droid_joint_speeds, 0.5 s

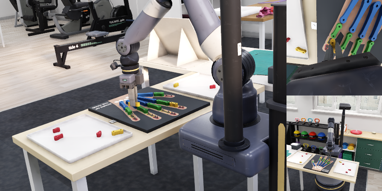R joints -18 34 100 0 46 -10, 443 128 866, 1 0 -100, 47 -88 0, 10. Torso joints 470. Base. Camera -728 968 1375, 75 -57 -32, -63 -77 -10

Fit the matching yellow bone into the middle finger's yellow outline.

[0.32, -0.23, 0.46, 0.02, -0.21, 0.36, 1.00, 0.000, 0.000, 0.000, 0.000]
